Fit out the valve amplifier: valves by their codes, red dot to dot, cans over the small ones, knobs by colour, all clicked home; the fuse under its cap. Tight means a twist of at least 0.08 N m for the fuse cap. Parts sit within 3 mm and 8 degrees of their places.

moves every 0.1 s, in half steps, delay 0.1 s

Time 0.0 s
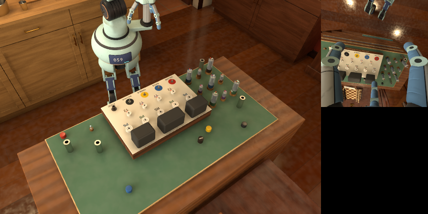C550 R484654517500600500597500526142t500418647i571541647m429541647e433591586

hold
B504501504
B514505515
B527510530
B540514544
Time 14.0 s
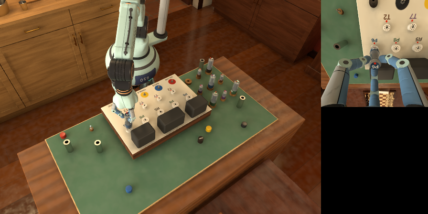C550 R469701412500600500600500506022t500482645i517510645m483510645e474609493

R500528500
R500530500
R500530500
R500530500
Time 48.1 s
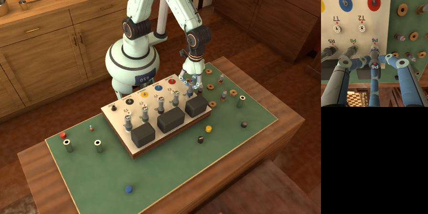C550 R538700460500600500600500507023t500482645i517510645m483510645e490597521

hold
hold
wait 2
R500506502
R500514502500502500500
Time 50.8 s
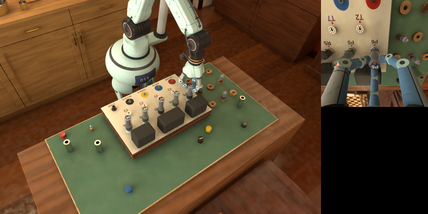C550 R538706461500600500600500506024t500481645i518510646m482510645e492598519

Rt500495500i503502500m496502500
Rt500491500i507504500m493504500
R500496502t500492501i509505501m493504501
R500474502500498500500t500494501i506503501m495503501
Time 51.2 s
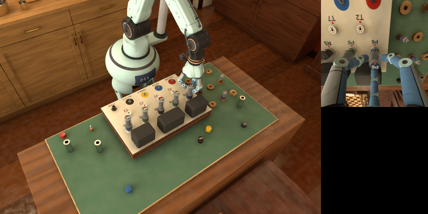C550 R538706461500600500600500506037t500473645i523513646m477513645e492598519

R506452504500492500500
R528448524500476500500
R552462548502462500500t500499501
R569492563502454500500
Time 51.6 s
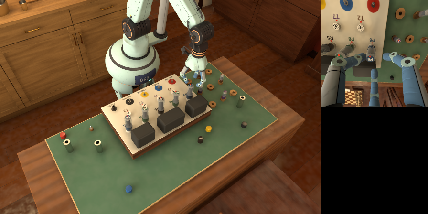C550 R542696465500600500598500518046t500470646i527515647m473515646e490597522

R575522566500452500500
R577536568500452500500
R575540568502452498500
R575540568502454498500
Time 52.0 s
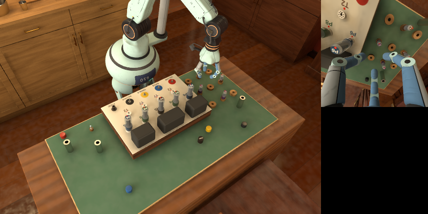C550 R559701479499600499585501552046t500469647i527515647m473515646e495598524

R575538568502454498500
R575540568500454498500
R573540567500454500500
R567538559502458498500
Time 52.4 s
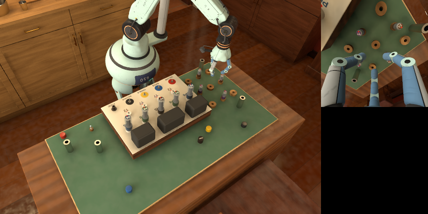C550 R575710494499600499562501579046t500469647i527515647m473515646e506602524

R556538552502464498500
R537532535500478498500
R521524518500492498500
R509514507
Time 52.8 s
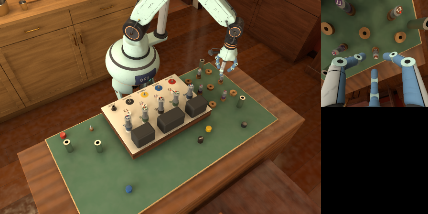C550 R586717504500600499543501590046t500469647i527515647m473515646e516607525

hold
hold
hold
hold
R500522500t500512500i490494500m510495500
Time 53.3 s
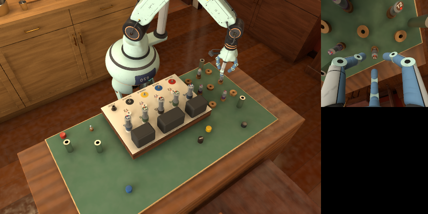C550 R587718505500600500543500590046t500469647i527515647m473515646e517607525

R498544498
R498546498t500513500i489494500m510494500
R500532500t500506500i490494500m510494500
Rt500506500i495497500m504497500
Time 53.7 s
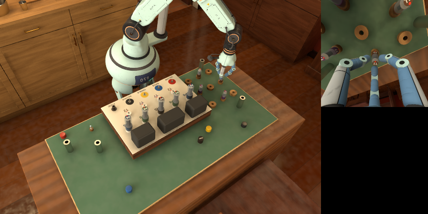C550 R586726504500600500543500590022t500482647i517510647m483510647e520610524

R500504500t500504500i495497500m504497500
Rt500507496i491495494m509495495
Rt500518489i476486483m523487484
Rt500525484i469482475m531483475
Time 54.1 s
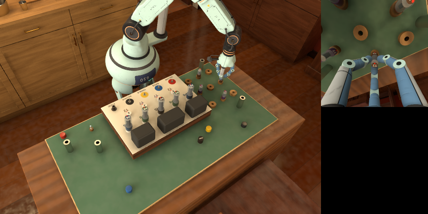C550 R586727505500600500543500590015t500485647i514508647m486508647e521610523

Rt500524485m529484477
Rt500526483i467481472m532482473
R498496500t500527482i465480470m533481472
R494476496500502502500t500528481i464480468m534481470
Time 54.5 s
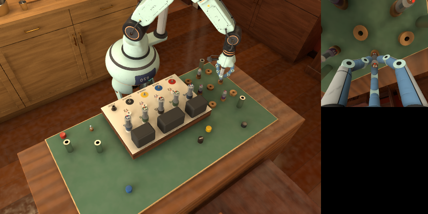C550 R586727504500600500543500590013t500487646i513507646m487507645e522610523

R483456491500506502500m535480470
R454452479500514500500
R427454465500520500500t500528481i464479467m535480469
R415458458500522500500
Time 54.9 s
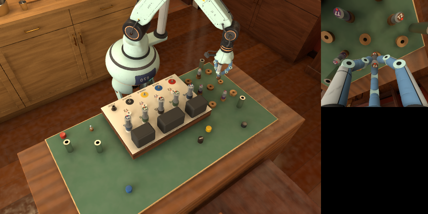C550 R579719501500600500549500587013t500487645i513507646m487507645e515606524

R410462457500522500500
R410466457500522502500
R410468455500522502500
R408470453500524502500
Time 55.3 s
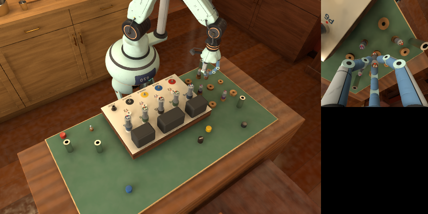C550 R560711492500600500563500577013t500487645i513507646m487507645e499598525

R408472451500524502500
R408474449500524502500
R408478449500522502500
R408482449498522502500
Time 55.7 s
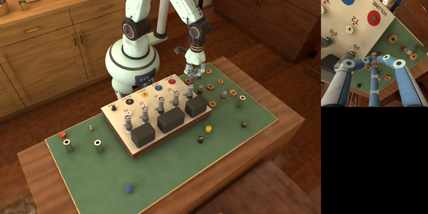C550 R539704481501600501576499565013t500487645i513507646m487507645e487594529

R410484447498522502500
R410486445500522502500i463480466
R410490445500524502500
R407492441498524502500
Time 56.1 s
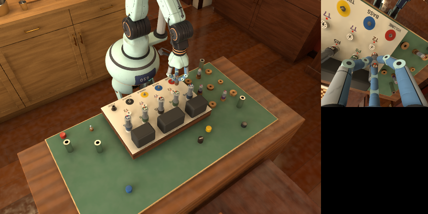C550 R519701469501600501586499551013t500487645i513507646m487507645e481593532

R409494441498522502500
R409498441500522502500
R411502441500524502500
R411506437498524502500
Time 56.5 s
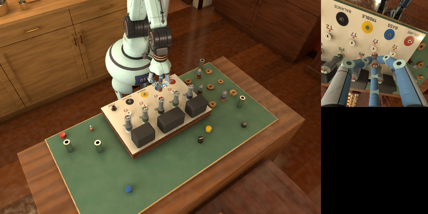C550 R499700457501600501594499535013t500487645i513508646m487507645e480593529

R413508436498522502500
R413510436500522502500
R415514436500522502500m536481469
R421518442498522502500
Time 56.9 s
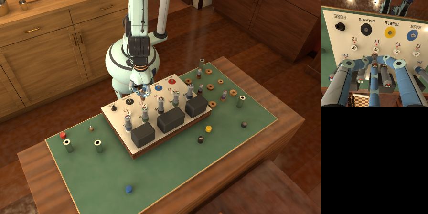C550 R480702444501600501598499518013t500487645i513508646m487507645e478596520

R430522447498520502500
R453520465
R472518480500504502500
R489512491
